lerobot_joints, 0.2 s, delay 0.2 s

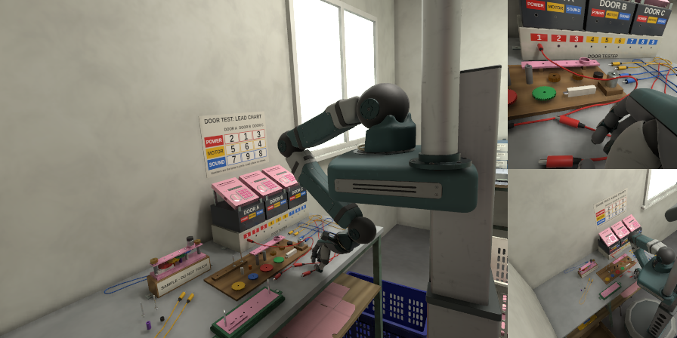R joints 19 100 134 -101 45, 290 -44 23, 43 30 -85, 59 -81 2, 11, tips 17 27 106, 18 64 106, 6 44 73. Torso joints 824. Camera -76 733 527, 58 -79 -18, -81 -57 -10
{"j1.pos": 19.4, "j2.pos": 99.6, "j3.pos": 133.6, "j4.pos": -101.1, "j5.pos": 45.0, "grip.pos": 12, "thumb_x.pos": 16.9, "thumb_y.pos": 27.2, "thumb_z.pos": 105.7, "index_x.pos": 17.9, "index_y.pos": 63.7, "index_z.pos": 105.8, "middle_x.pos": 6.4, "middle_y.pos": 43.5, "middle_z.pos": 73.0, "t1.pos": 823.5}

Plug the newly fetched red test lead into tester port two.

{"j1.pos": 18.3, "j2.pos": 99.6, "j3.pos": 133.0, "j4.pos": -100.5, "j5.pos": 44.8, "grip.pos": 8, "thumb_x.pos": 17.3, "thumb_y.pos": 31.0, "thumb_z.pos": 105.5, "index_x.pos": 17.6, "index_y.pos": 62.7, "index_z.pos": 106.7, "middle_x.pos": 5.9, "middle_y.pos": 43.5, "middle_z.pos": 73.8, "t1.pos": 823.5}
